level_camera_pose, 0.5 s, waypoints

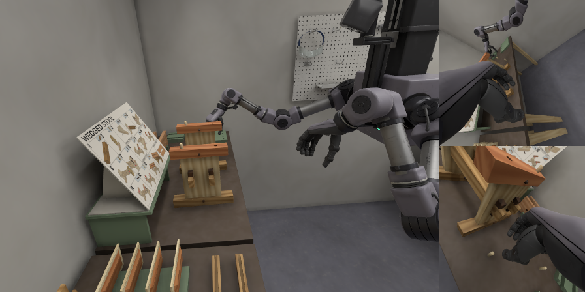R -46 458 1214, 0 100 0, -85 0 -53, 31, tips 15 24 125, 22 69 125, 5 70 125, -11 40 66, -27 38 59. L 289 342 649, -24 97 -5, 31 3 -95, 57, tips 15 -11 124, 24 -82 126, 5 -82 126, -14 -83 121, -36 -83 109. Base. Camera 1416, -2 40 91, 100 5 0
R489615554500600500415500447031t500500500i500500500m500500500r500500500l500500500 L572585412476597495531503405057t500500500i500500500m500500500r500500500l500500500 B500500500

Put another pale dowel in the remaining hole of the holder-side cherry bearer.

R488644554500600500419500441031 Ll500501500
